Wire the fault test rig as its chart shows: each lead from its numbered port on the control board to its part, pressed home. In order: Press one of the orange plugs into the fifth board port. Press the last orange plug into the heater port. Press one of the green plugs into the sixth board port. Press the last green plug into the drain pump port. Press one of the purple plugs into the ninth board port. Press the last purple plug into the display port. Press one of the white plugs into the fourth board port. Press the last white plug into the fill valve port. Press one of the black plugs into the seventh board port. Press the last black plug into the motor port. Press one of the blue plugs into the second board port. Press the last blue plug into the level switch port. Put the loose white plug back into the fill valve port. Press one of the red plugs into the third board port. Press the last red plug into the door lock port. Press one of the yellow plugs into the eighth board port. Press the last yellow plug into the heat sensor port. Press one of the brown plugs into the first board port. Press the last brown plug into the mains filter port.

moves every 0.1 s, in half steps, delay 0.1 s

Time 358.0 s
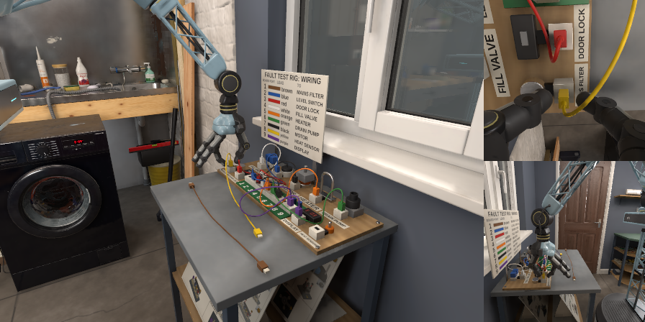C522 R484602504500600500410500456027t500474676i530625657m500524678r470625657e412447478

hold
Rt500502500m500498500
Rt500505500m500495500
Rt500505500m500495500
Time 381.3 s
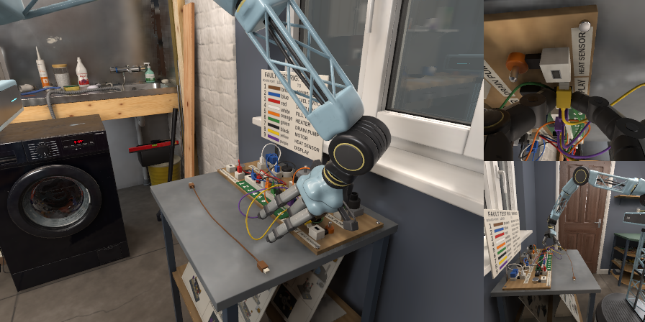C522 R533605407483584552405500468012t500480676i530606671m500515678r470606671e471463397

R502490494488500496500
R502488494486500495500
R503486492486500495500
R503488490485500496500
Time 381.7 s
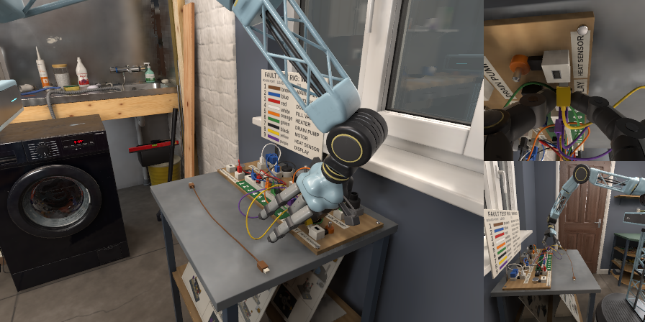C522 R534603405485588545405500468012t500480676i530606671m500515678r470606671e469459402

R503490490485500496500
R503492490484500495500
R504492488485500494500
R503494490488500496500
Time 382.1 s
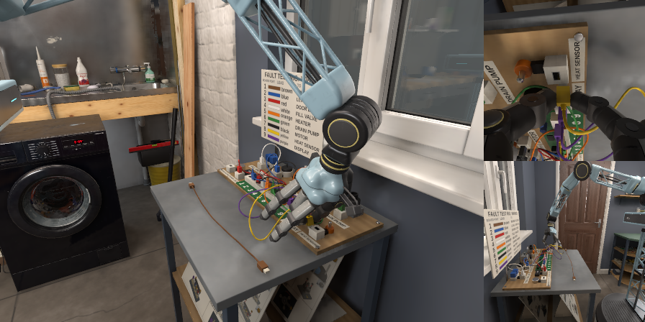C522 R535601403488593535405500468012t500480676i530606671m500515678r470606671e466455408

R502496494
hold
R500500500498500499500
R500500500
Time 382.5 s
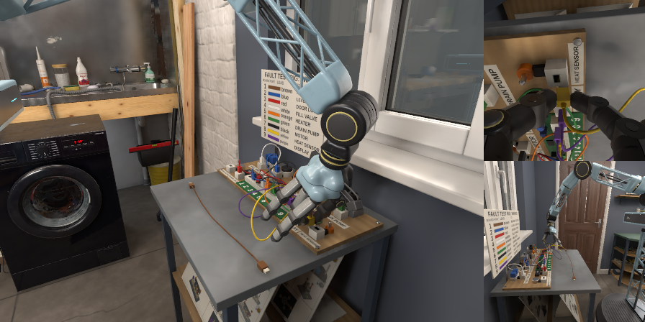C522 R535601402489594533405500468012t500480676i530606671m500515678r470606671e466455409

hold
hold
Rt500506498i500501499m500491497r500501499
R500494500t500513495m500481492
